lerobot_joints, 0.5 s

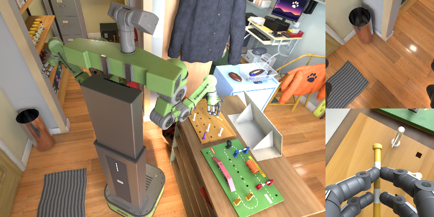R joints 19 -17 72 56 100 140 -63, 430 -431 134, -14 -40 -91, -94 34 0, 0, tips 18 -6 146, 18 7 146, -18 7 146, -18 -16 146. L joints 84 -14 85 68 129 139 -146, 139 678 314, 8 49 -87, 99 -17 0, 126, tips 18 74 147, 18 -74 147, -18 -74 147, -18 74 147. Torso joints 749. Base. Camera -605 -420 1093, 67 25 -70, 41 -91 6
{"right_j1.pos": 19.3, "right_j2.pos": -17.1, "right_j3.pos": 71.9, "right_j4.pos": 56.2, "right_j5.pos": 99.6, "right_j6.pos": 140.2, "right_j7.pos": -62.9, "right_grip.pos": 0, "right_thumb_x.pos": 18.4, "right_thumb_y.pos": -5.9, "right_thumb_z.pos": 146.5, "right_index_x.pos": 18.4, "right_index_y.pos": 6.8, "right_index_z.pos": 146.3, "right_middle_x.pos": -18.4, "right_middle_y.pos": 6.6, "right_middle_z.pos": 145.6, "right_ring_x.pos": -18.4, "right_ring_y.pos": -15.7, "right_ring_z.pos": 146.2, "left_j1.pos": 84.2, "left_j2.pos": -14.3, "left_j3.pos": 84.6, "left_j4.pos": 67.9, "left_j5.pos": 128.9, "left_j6.pos": 139.1, "left_j7.pos": -146.2, "left_grip.pos": 100, "left_thumb_x.pos": 18.4, "left_thumb_y.pos": 74.0, "left_thumb_z.pos": 146.6, "left_index_x.pos": 18.4, "left_index_y.pos": -74.1, "left_index_z.pos": 146.5, "left_middle_x.pos": -18.4, "left_middle_y.pos": -74.1, "left_middle_z.pos": 146.5, "left_ring_x.pos": -18.4, "left_ring_y.pos": 74.1, "left_ring_z.pos": 146.5, "t1.pos": 748.7, "forward.pos": 0.0, "left.pos": 0.0, "turn_left.pos": 0.0}

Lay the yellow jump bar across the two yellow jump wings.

{"right_j1.pos": 31.8, "right_j2.pos": -22.5, "right_j3.pos": 77.3, "right_j4.pos": 56.2, "right_j5.pos": 93.0, "right_j6.pos": 147.7, "right_j7.pos": -61.0, "right_grip.pos": 0, "right_thumb_x.pos": 18.4, "right_thumb_y.pos": -3.9, "right_thumb_z.pos": 144.4, "right_index_x.pos": 18.4, "right_index_y.pos": 2.6, "right_index_z.pos": 144.4, "right_middle_x.pos": -18.4, "right_middle_y.pos": 3.7, "right_middle_z.pos": 144.3, "right_ring_x.pos": -18.4, "right_ring_y.pos": -12.4, "right_ring_z.pos": 145.4, "left_j1.pos": 84.2, "left_j2.pos": -14.3, "left_j3.pos": 84.6, "left_j4.pos": 67.9, "left_j5.pos": 128.8, "left_j6.pos": 139.1, "left_j7.pos": -146.2, "left_grip.pos": 100, "left_thumb_x.pos": 18.4, "left_thumb_y.pos": 74.0, "left_thumb_z.pos": 146.6, "left_index_x.pos": 18.4, "left_index_y.pos": -74.1, "left_index_z.pos": 146.5, "left_middle_x.pos": -18.4, "left_middle_y.pos": -74.1, "left_middle_z.pos": 146.5, "left_ring_x.pos": -18.4, "left_ring_y.pos": 74.1, "left_ring_z.pos": 146.5, "t1.pos": 748.7, "forward.pos": 0.0, "left.pos": 0.0, "turn_left.pos": 0.0}
